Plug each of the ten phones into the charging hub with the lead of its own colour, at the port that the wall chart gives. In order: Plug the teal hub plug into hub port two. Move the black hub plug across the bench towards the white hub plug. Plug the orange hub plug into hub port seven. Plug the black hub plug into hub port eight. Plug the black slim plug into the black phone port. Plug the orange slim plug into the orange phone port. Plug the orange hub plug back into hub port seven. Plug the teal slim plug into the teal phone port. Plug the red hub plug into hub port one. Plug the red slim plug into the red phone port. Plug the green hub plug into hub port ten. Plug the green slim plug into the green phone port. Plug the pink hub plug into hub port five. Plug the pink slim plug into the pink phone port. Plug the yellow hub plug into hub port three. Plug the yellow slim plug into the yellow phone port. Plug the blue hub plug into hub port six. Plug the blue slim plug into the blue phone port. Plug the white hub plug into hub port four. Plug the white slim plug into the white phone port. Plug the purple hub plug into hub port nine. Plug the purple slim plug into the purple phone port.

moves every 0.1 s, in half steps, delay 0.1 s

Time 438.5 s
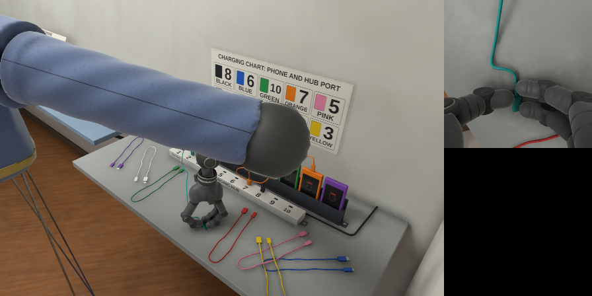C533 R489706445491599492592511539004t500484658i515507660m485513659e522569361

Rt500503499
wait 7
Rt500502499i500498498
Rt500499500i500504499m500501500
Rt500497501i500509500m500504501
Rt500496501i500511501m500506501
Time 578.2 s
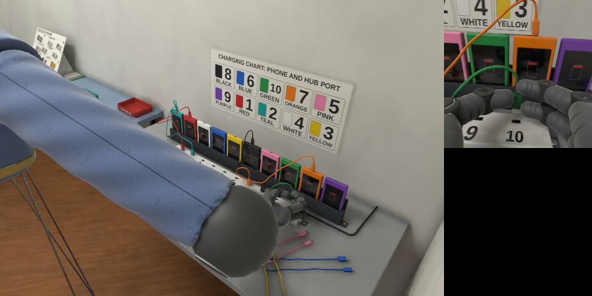C533 R563686459561515578579501439005t500483659i515507662m485514661e507585329

R496508498499494502500
R498508499500496500500
R497508501
R497504501
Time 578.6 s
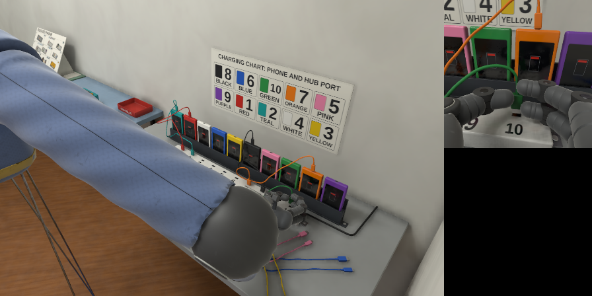C533 R563689458556515581582502443005t500483659i515507662m485514661e506585329

R497502501
R499500502
R499500502
R499500502
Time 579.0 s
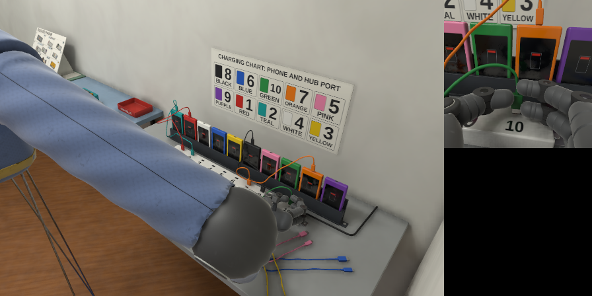C533 R563690459556515581582502443005t500483659i515507662m485514661e506586329

R499500502
R501500503
R498500504
hold
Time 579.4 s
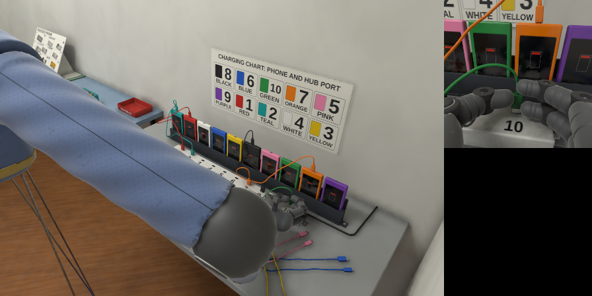C533 R564691459556515581582502443005t500483659i515507662m485514661e506587330

R496500503t500510495i500491494m500492496
Rt500509496
R497500501t500510495
R497496501t500511494i500490493m500490495
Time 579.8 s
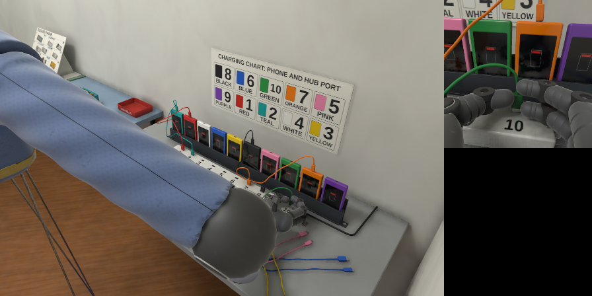C533 R563692459556515581582502443005t500483659i515507662m485514661e506587330

hold
hold
hold
hold
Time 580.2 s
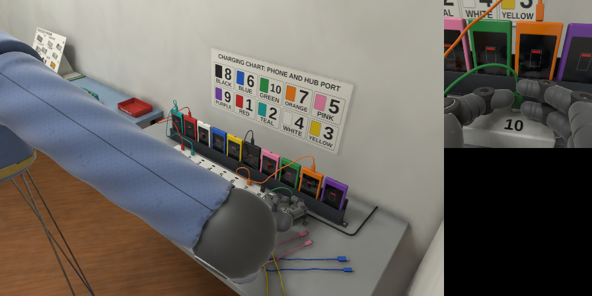C533 R563692459556515581582502443005t500484659i515507662m485514661e506587330

hold
R498492504t500509495i500491494m500492496
R498488504t500510495m500491496
R496482500t500511494i500490493m500490495
R495482497t500512493i500489492m500489494
Rt500509495i500491494m500492496
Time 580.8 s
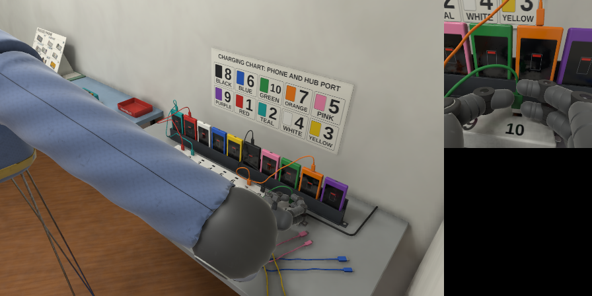C533 R563690459556515581582502443005t500484659i515507662m485514661e506586329

R497494496
hold
hold
R496498500
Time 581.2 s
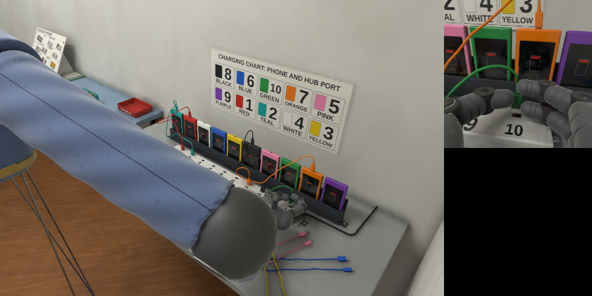C533 R563689459556515581582502443005t500483659i515507662m485514661e506585328

R495500497501500498500
R494500494502502496500
R496500495
R498500499
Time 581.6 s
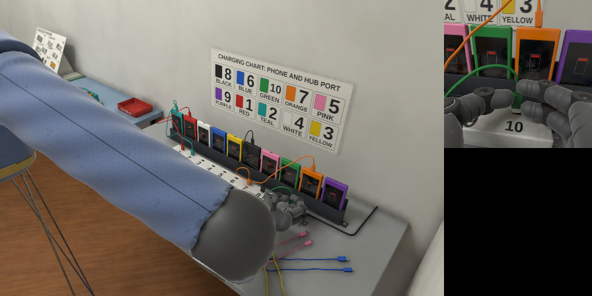C533 R563690458557514581582501442005t500483659i515507662m485514661e506586329

R499502502
R499502502
R499500502
R499500502
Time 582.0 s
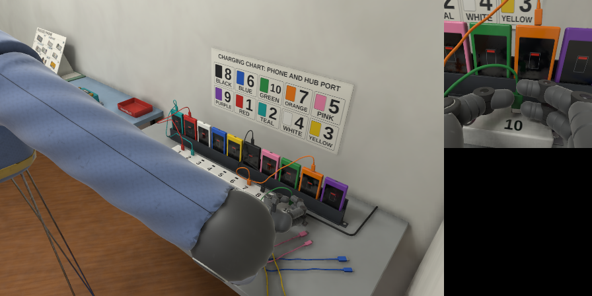C533 R563691458557514581582501442005t500483659i515507662m485514661e506587329

R498500504
R498500504
R498500504
hold
